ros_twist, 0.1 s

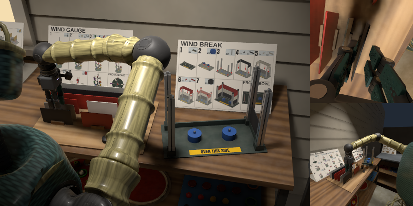R 572 330 125, 0 0 -100, -96 -27 0, 24. Base. Camera -322 -611 1040, 70 38 -61, 45 -89 -3

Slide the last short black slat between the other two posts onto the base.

twist: {linear: {x: -0.008, y: 0.000, z: -0.103}, angular: {x: 0.00, y: 0.00, z: 0.00}}
gripper: {position: 0.021}
cmd_vel: {linear: {x: 0.000, y: 0.000}, angular: {z: 0.00}}
